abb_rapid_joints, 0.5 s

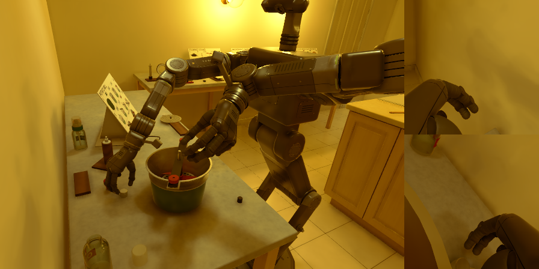R joints 85 8 -119 57 -107 32 -133, 627 -11 43, 0 0 -100, 93 37 0, 39, tips 15 20 124, 24 73 126, 6 73 125, -10 40 67, -21 39 60. L joints 127 54 -127 123 -136 82 -13, 526 295 332, 74 -20 -64, -26 -97 0, 44, tips 15 -17 124, 23 -77 126, 6 -76 125, -10 -40 66, -22 -40 60. Torso joints 379. Base. Camera 722 721 584, -43 -80 -43, -89 45 5
T_ROB_R: MoveAbsJ [85.2,8.1,-118.7,57.3,-107.3,32.0,-133.0], vmax, fine, tool0;
T_ROB_R: g_MoveTo 38.6;
T_ROB_R: Set_thumb [15.1,19.7,124.4];
T_ROB_R: Set_index [23.7,73.4,125.5];
T_ROB_R: Set_middle [6.3,73.3,125.1];
T_ROB_R: Set_ring [-10.0,40.2,66.5];
T_ROB_R: Set_little [-21.5,38.7,59.8];
T_ROB_L: MoveAbsJ [126.6,54.2,-126.5,123.5,-135.8,82.1,-13.0], vmax, fine, tool0;
T_ROB_L: g_MoveTo 44.1;
T_ROB_L: Set_thumb [15.3,-17.4,124.4];
T_ROB_L: Set_index [23.4,-76.7,125.6];
T_ROB_L: Set_middle [6.3,-76.2,125.2];
T_ROB_L: Set_ring [-10.0,-40.4,65.9];
T_ROB_L: Set_little [-21.7,-39.5,59.6];
Set_torso [379.1];
Set_base [0.0,0.0,0.0];

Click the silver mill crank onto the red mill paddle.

T_ROB_R: MoveAbsJ [82.8,7.0,-119.0,54.6,-107.7,30.5,-133.6], vmax, fine, tool0;
T_ROB_R: g_MoveTo 24.7;
T_ROB_R: Set_thumb [15.2,26.3,124.4];
T_ROB_R: Set_index [23.7,64.0,125.6];
T_ROB_R: Set_middle [6.3,65.3,125.2];
T_ROB_R: Set_ring [-10.0,40.2,65.5];
T_ROB_R: Set_little [-21.3,38.7,59.8];
T_ROB_L: MoveAbsJ [126.7,54.1,-126.5,123.5,-135.7,82.2,-13.1], vmax, fine, tool0;
T_ROB_L: Set_thumb [15.2,-17.5,124.4];
T_ROB_L: Set_index [23.3,-77.1,125.3];
T_ROB_L: Set_middle [5.8,-76.7,125.2];
T_ROB_L: Set_ring [-10.0,-40.5,66.0];
T_ROB_L: Set_little [-21.5,-39.5,59.7];
Set_base [0.0,0.1,0.0];
